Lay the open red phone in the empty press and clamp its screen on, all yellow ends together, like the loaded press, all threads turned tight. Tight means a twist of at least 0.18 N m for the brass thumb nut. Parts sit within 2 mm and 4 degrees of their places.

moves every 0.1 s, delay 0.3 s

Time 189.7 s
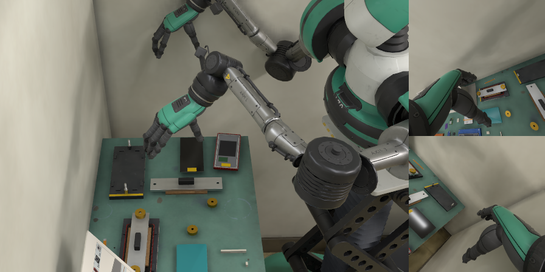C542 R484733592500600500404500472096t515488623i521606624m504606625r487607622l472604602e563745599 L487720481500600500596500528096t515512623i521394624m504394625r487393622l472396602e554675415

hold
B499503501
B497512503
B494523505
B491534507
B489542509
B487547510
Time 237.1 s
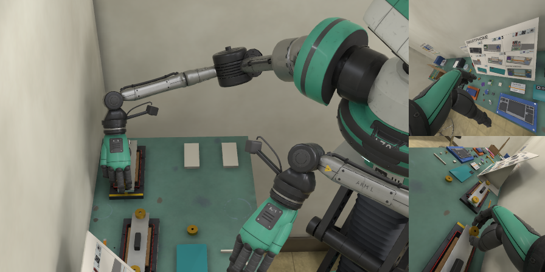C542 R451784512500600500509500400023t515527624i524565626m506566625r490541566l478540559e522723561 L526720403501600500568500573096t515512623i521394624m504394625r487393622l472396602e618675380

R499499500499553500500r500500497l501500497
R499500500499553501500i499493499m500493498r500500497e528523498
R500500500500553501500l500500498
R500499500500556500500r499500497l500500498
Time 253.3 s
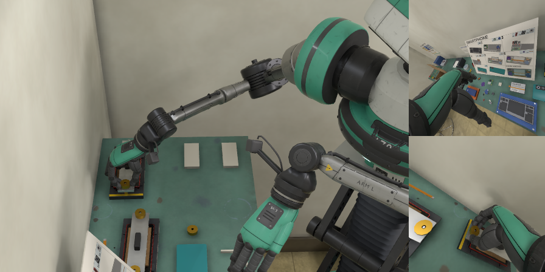C542 R451785513501600499400501500021t515530624i523566625m506566625r490541558l479540553e543737566 L526720403500600500568500573096t515512623i521394624m504394625r487393622l472396602e618675380

R500500499501488500500t500499500i500502500m500503500
R501500501501452500500t501498500i500503500m500503500
R502499502501439500500i500502500m500502500e516473552
R502498501500438501500m500500501
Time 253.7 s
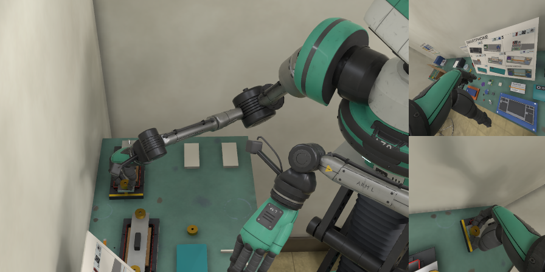C542 R451785512500600499425501567024t514529624i524567625m506567625r490540558l478540553e537747547 L526720403501600500568500573096t515512623i521394624m504394625r487393622l472396602e618675380

R500498499500440501500t500499500m500499500r500500501l500500501
R500499499500443501500r500500502
R499499500500448501500t500499500l501500502
R498498501499453501500r500500502
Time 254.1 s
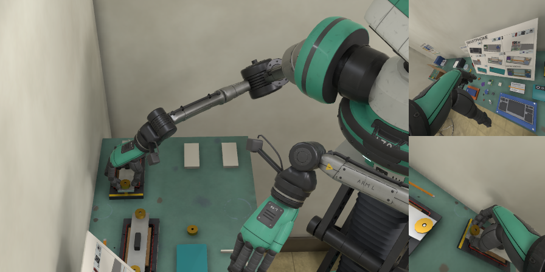C542 R452785513501600500401501488028t515527624i524569626m506569625r490540559l478540553e543737565 L526720403500600500568500573096t515512623i521394624m504394625r487393622l472396602e618675380

R498497501499454500500e480487496
R499498501499453500500r500500502l500500502
R499499500500452500500t500503500i500496500m501497500r500501505l500499505
R498499500500453501500t500504500i500495500m501496500
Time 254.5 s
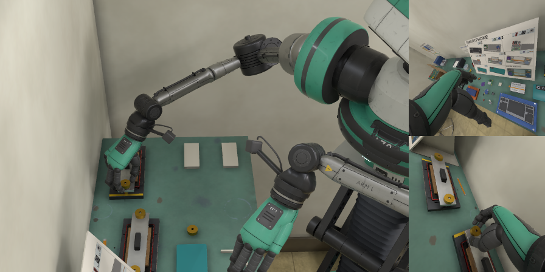C542 R451785513500600501435501424028t515526624i524569625m506569625r490540561l479540555e537723574 L526720403500600500568500573096t515512623i521394624m504394625r487393622l472396602e618675380

R499498500500453501500t500504500i500495500m500496500
R500498501500463500500t500503499i500499499m500500499
R500498501500481500500t501507498i499497499m500498499r500500498l500501498
Rt501511497i499495498m500496498r500500497l501500497
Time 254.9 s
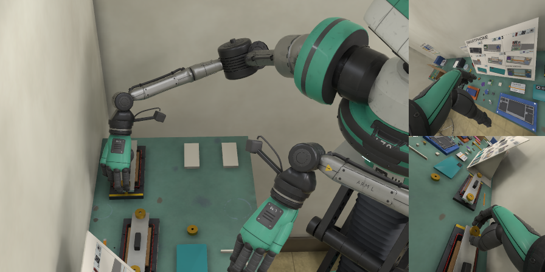C542 R451785513500600500498500400023t515528624i524566626m507566625r490540566l479539560e526721566 L526720403500600500568500573096t515512623i521394624m504394625r487393622l472396602e618675380

Rt500506498i499496499m500497499l501500497
Rt500506499m500496499r500500497l501500497
R500499500500510500500i500495499r500500497
R501500499500528500500t500507499l500500498e522508519
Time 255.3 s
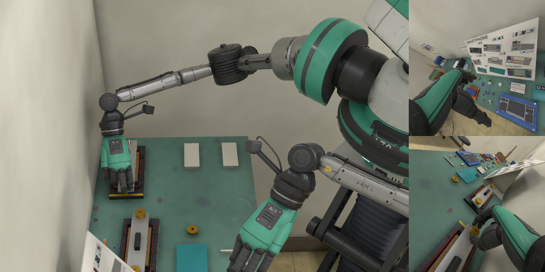C542 R451785513500600500523500403021t515530624i523566625m506566625r490541564l479539558e519720559 L526720403501600500568500573096t515512623i521394624m504394625r487393622l472396602e618675380

R501500500500543500500t500506498i500496499m500497499r499500497l500500498
R501500501499550500500t501508498l500500498e537510527
R501500500499552500500t503509498i499497499m500497499r500501497l500501498e536513520
R501500500499552500500t503509498i499495499m500495499l500501498e534519511
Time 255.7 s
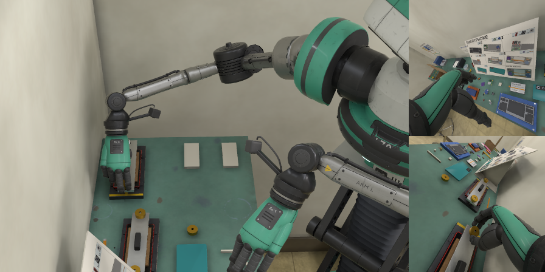C542 R451785512500600501497501400021t514529624i524564625m506565625r491540561l479539555e523722563 L526720403501600500568499573096t515512623i521394624m504394625r487393622l472396602e618675380

R500500499499551500500t503509498r500501498
R500500499500550500500m500494498l500501499e521523495
R501500499500553500500r499501499l500501499
R500501499500557500500
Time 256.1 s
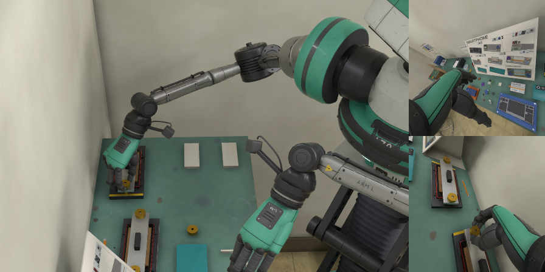C542 R451785513501600500437501422021t514530624i524565625m506566625r490541558l479540553e538727571 L526720403501600500568500573096t515512623i521394624m504394625r487393622l472396602e618675380

R500501499500560500500
R500501499501562500500t502507499i499495499m500496499r500501499
R499501499501563500500t500502500i500499500m500499500r500500499
R499500499501554500500t499500500i500501500m500501500r500499500
